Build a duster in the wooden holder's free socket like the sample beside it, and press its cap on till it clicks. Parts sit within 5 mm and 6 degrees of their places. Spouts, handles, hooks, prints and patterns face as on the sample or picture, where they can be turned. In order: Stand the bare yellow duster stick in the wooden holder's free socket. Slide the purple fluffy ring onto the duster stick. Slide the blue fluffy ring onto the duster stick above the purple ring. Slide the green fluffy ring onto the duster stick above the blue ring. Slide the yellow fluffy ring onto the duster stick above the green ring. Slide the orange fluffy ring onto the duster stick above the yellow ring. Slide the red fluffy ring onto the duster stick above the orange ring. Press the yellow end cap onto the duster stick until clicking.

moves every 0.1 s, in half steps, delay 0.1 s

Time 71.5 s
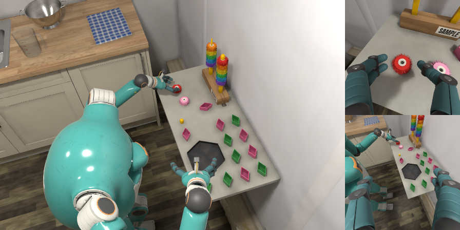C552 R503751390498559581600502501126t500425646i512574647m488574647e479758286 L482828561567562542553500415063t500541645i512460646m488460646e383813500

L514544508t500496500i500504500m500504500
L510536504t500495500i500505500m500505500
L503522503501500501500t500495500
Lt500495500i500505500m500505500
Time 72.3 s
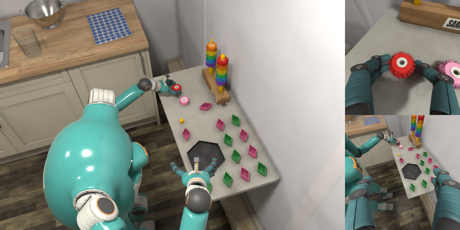C552 R503751390498559581600502501126t500425646i512574647m488574647e479758286 L485836563566561543553502415049t500532646i512467647m488465646e385815498

L501502499t500501500
L501490499m500504501
L501474499t500499500i500501500m500500501
L503442500t500490498i500507499m500505499
L506418503500502500500t500482495i500513497m500511497
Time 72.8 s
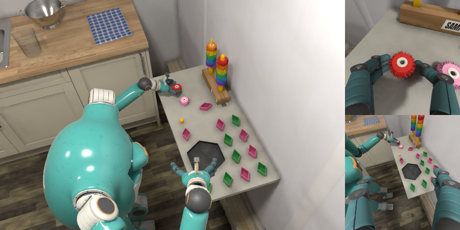C552 R503751390498559581600502501126t500425646i512574647m488574647e479758286 L485832563567561542553501415050t500534646i512466647m488466647e385814500

L516402506500504500500t500477493i500518496m500517496e521476554
L527398512500506500500e534472564
L537398516500508500500t500479494i500518496m500518496e544464573
L546400518500510500500e551456577
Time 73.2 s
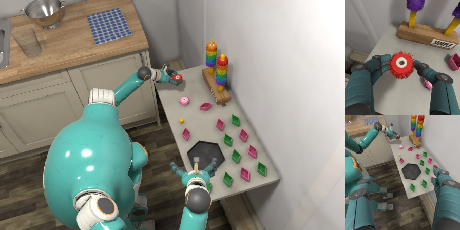C552 R503751390498559581600502501126t500425646i512574647m488574647e479758286 L489811565568561540550501414046t500531645i512468646m488467646e391808514

L549402521500510500500e555450573
L549402521500510500500e559446568
L549402521500510500500e561440564
L550406519500510500500e560436558
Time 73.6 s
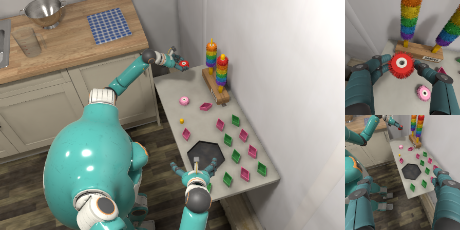C552 R503751390498559581600502501126t500425646i512574647m488574647e479758286 L500790569571561535544501410045t500531645i512468646m488467646e404796528

L550400519501512499500e560430553
L549404521500512500500e560428547
L552404521500510500500e562424541
L556410522500510500500e562422533
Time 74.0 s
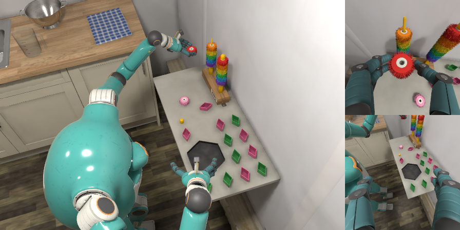C552 R503751390498559581600502501126t500425646i512574647m488574647e479758286 L511769573573562529536501407045t500531645i512468646m488467646e417781539

L570422527501510499500e565422524
L580444531501508499500e570426516
L579474529501506499500e563448506
L569496526e554468498
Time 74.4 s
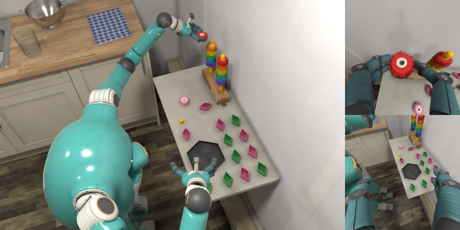C552 R503751390498559581600502501126t500425646i512574647m488574647e479758286 L526755579575562524530501405045t500531645i512468646m488467646e431765542

L547516517
L524518509
L510522504500500500500
L503514500
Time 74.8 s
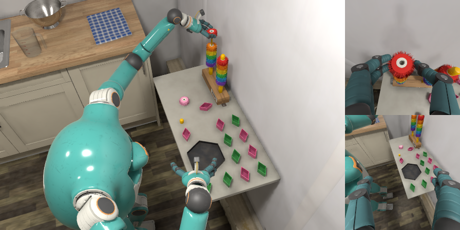C552 R503751390498559581600502501126t500425646i512574647m488574647e479758286 L535757582575561524529501404045t500531645i512468646m488467646e436764541

hold
L500502500
hold
hold
L500504500497500503500
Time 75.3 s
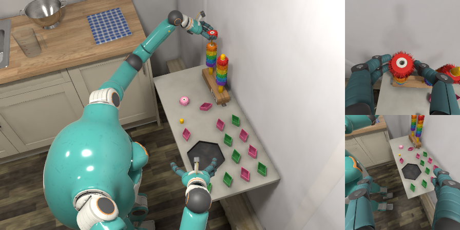C552 R503751390498559581600502501126t500425646i512574647m488574647e479758286 L535758582575561524529502404045t500531645i512468646m488467646e436765541

L500510503497500506500
L500516503
L499524501499500504500
L499536501
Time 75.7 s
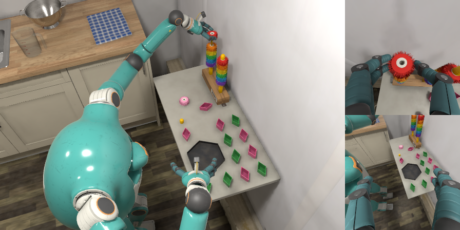C552 R503751390498559581600502501126t500425646i512574647m488574647e479758286 L535761582574564523529501404045t500531645i512468646m488467646e436765541

L500544500t500484496i500513497m500513497
L500542500t500494499i500505499m500505499
L500532500t500501500i500499500m500499500
L500518500t500502500i500498500m500498500e500518494
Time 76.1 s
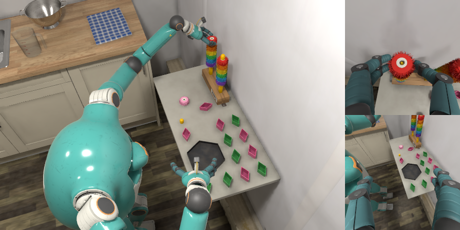C552 R503751390498559581600502501126t500425646i512574647m488574647e479758286 L535770582573565523529501404047t500531645i512468646m488467646e434769541

L500512500t500503500i500497500m500497500
Lt500504500i500496500m500496500
Lt500508500i500493500m500493500
Li500495500m500496500
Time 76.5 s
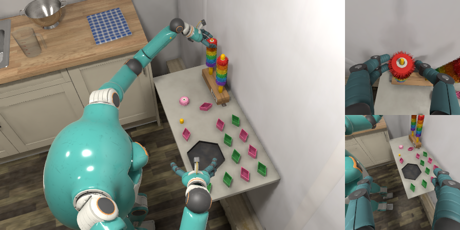C552 R503751390498559581600502501126t500425646i512574647m488574647e479758286 L535772582573564523529501404054t500535645i512464646m488464646e434771540

hold
L499500499
L488500495
L473498491t500496500i500504500m500504500
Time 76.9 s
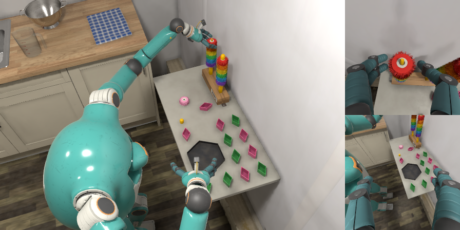C552 R503751390498559581600502501126t500425646i512574647m488574647e479758286 L535772582573564523529501404063t500541645i512460646m488460646e433771540

L448494485500504500500t500488500i500512500m500512500
L428492477500508503500
L423510459502518507500t500488500i500512500m500512500e436526498
L430530440500526508500t500498500i500502500m500502500e440536491
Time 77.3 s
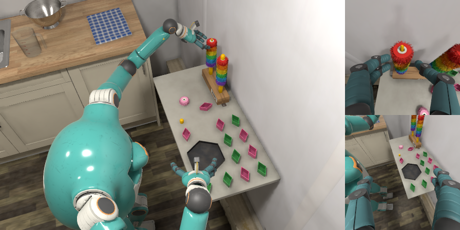C552 R503751390498559581600502501126t500425646i512574647m488574647e479758286 L523770578573565520525502403044t500531645i512470646m488470647e422775541

L443548429500530508500t500491498i500507499m500507499e446542485
L455554423502530510500t500499500i500501500m500501500e451542482
L462560421502530510500t500492498i500506499m500507499e457540479
L463560419500528508500t500500501i500501500m500502500e458538478
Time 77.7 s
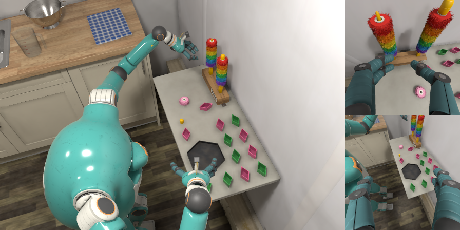C552 R503751390498559581600502501126t500425646i512574647m488574647e479758286 L511781562571570506504504400033t500525644i512475646m488475646e411784537

L463558419500528508500t500495499i500504499m500504499e458534478
L463562419499528510500t500503502i500499501m500499501e461532477
L463560419500528508500t500496500i500503500m500504500e462530476
L464560421500528508500t500502501i500499501m500499501e462526476
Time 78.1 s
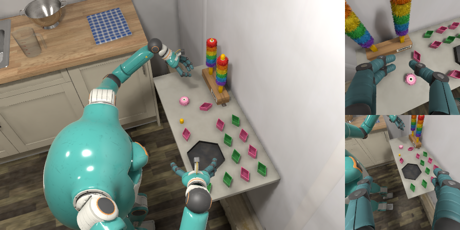C552 R503751390498559581600502501126t500425646i512574647m488574647e479758286 L503794545567574492484504401029t500523645i512477646m488477646e402791532

L462560421500528508500e464524475
L463560419500530508500e465522473
L464562421502528510500e468520476
L466562422502528510500m500499500e469516477
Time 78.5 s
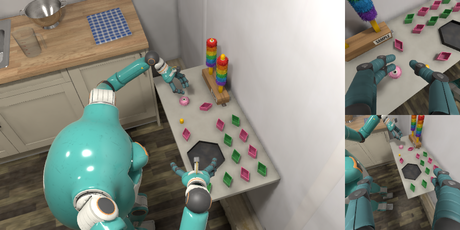C552 R503751390498559581600502501126t500425646i512574647m488574647e479758286 L494807527559578480463504407029t500524645i512477646m488477647e394796526

L469564428500528508500e477516478
L475556436499526507500e485514481
L484552450500522508500
L494540468500516506500
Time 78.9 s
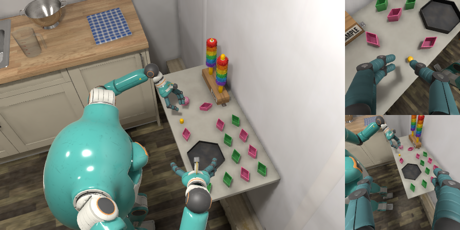C552 R503751390498559581600502501126t500425646i512574647m488574647e479758286 L488820512549582470446501416030t500524645i512477647m488477647e390799522

L499528483500512503500
L502520491500508503500
L504514496
L504508498500502500500
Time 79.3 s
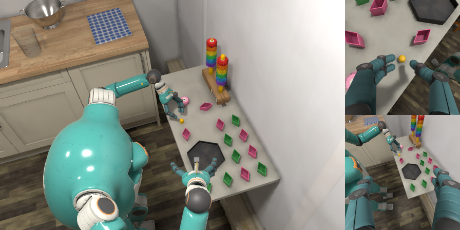C552 R503751390498559581600502501126t500425646i512574647m488574647e479758286 L487826508544583466439500421030t500524645i512477647m488477647e391799522

hold
hold
hold
L503508497
L508516494
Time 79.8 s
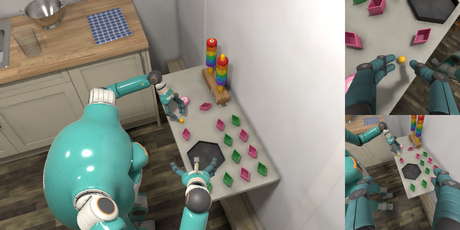C552 R503751390498559581600502501126t500425646i512574647m488574647e479758286 L488826508544583466439500421030t500524645i512477647m488477647e391800522

L514526491
L517534488
L512536490
L507530495t500496500i500504500m500504500
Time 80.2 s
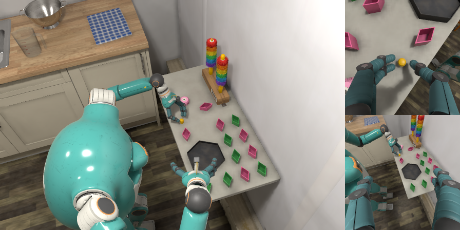C552 R503751390498559581600502501126t500425646i512574647m488574647e479758286 L491832506544583466439500421030t500524645i512477647m488477647e393802520

L503522500i500505500m500505500
L501512499t500495500m500505500
L499506499t500495500i500505500m500505500
Lt500496500i500505500m500505500
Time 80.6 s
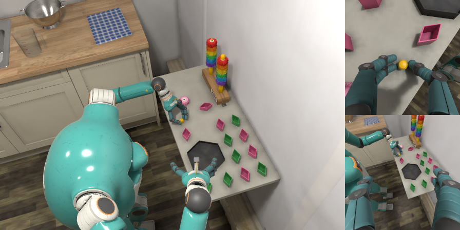C552 R503751390498559581600502501126t500425646i512574647m488574647e479758286 L491836506545583466439501421022t500520645i512481647m488480646e393803519

Lt500495500i500505500
Lt500495500i500505500m500505500
Lt500501500i500505500m500501500
L499504499t500501500i500505500
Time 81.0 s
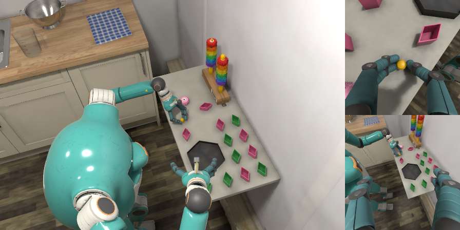C552 R503751390498559581600502501126t500425646i512574647m488574647e479758286 L491836506545583467439502421015t500515646i512486647m488481647e393803519

L499494499t500497499i500502499m500503499e504502498
L499478499t500491497i500503498m500506498e507498504
L502446504499498501500t500487495i500505497m500509497e512488517
L505420513499496501500t500491497i500504498m500506498
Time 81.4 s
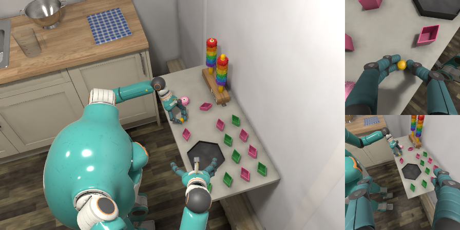C552 R503751390498559581600502501126t500425646i512574647m488574647e479758286 L491833506544583466439501421013t500515645i512488646m488482647e394802521

L511406529500490500500t500493498m500507498
L517406543500484500500
L524412560500478500500e534468534
L528422570500474500500
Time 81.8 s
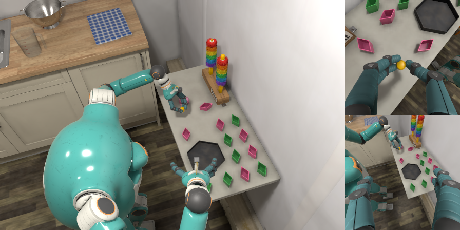C552 R503751390498559581600502501126t500425646i512574647m488574647e479758286 L494813513547583470446500416012t500514645i512488646m488481647e400795529

L530426574500472500500
L530428574500472500500
L531426575501470499500
L531428575501470499500
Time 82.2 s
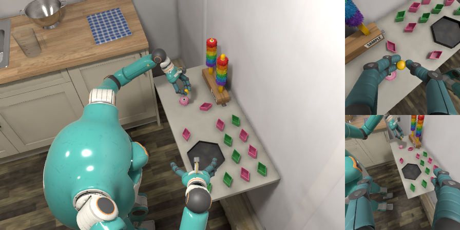C552 R503751390498559581600502501126t500425646i512574647m488574647e479758286 L501797529552583480465500406012t500514645i512488646m488481647e408786536

L531428575501472499500e541454527
L531428575500472500500e543450524
L531428575500470500500e542444522
L531424575501470499500e540438521
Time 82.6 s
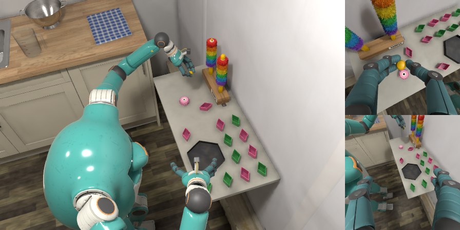C552 R503751390498559581600502501126t500425646i512574647m488574647e479758286 L508781546555583492486500401012t500514645i512488646m488481647e417774541

L530430574501472501500
L531428575503472500500
L536430576501470499500
L541440576500470500500
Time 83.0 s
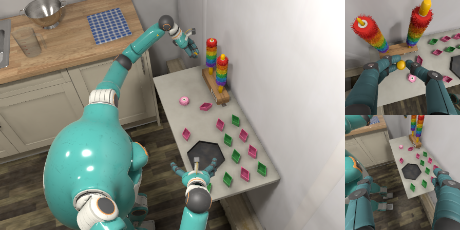C552 R503751390498559581600502501126t500425646i512574647m488574647e479758286 L515766562556583505507501400012t500514645i512488646m488481647e425759544

L549456570501474499500t500491496m500509497e552438499
L550474560501478499500i500505498e555458494
L541490544501484499500t500490496m500510497
L529500527501490499500
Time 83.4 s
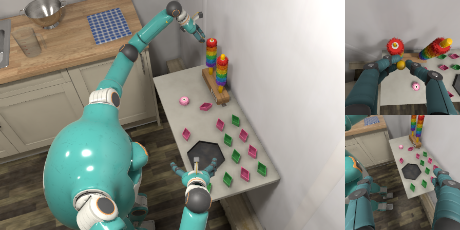C552 R504752390498559581600502501126t500425646i512574647m488574647e479758286 L525757577554583515525501403011t500513645i512488646m488481647e436749544

L519502515501494499500t500492497i500504499m500509497
L512504508t500494498i500503499m500508498
hold
hold
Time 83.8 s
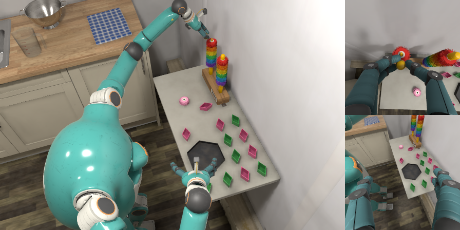C552 R503751390498559581600502501126t500425646i512574647m488574647e479758286 L528758580554583517529501404012t500514645i512488646m488481647e439748543

hold
L500500500
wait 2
L511502502501498501500
L521504506504498504500
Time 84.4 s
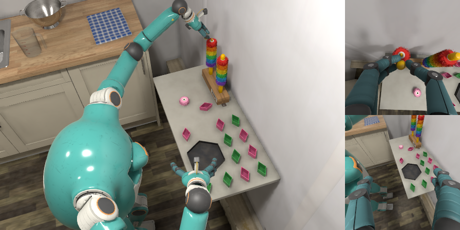C552 R503751390498559581600502501126t500425646i512574647m488574647e479758286 L528758580554583517529502404012t500514645i512488646m488481647e440748543

L534508510507500507500
L540510510509500505500
L529512507507500504500
L511514502
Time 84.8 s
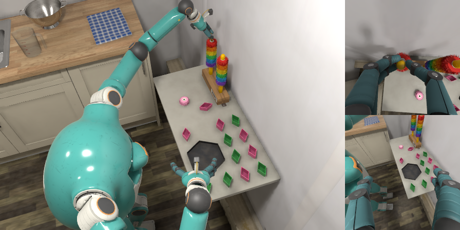C552 R503751390498559581600502501126t500425646i512574647m488574647e479758286 L536760582550584522529508405012t500514645i512488646m488481647e447746540

L500514500
L499512501
hold
L500502500
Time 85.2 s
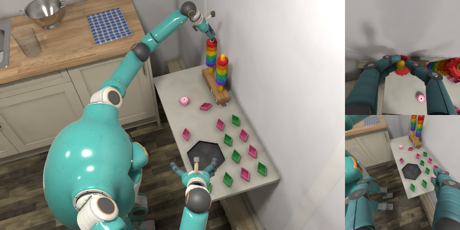C552 R503751390498559581600502501126t500425646i512574647m488574647e479758286 L536762582550584522529509405012t500514645i512488646m488481647e447747540

hold
hold
L500506500t500491497i500504499m500510497
L500514500t500485493i500509496m500514494
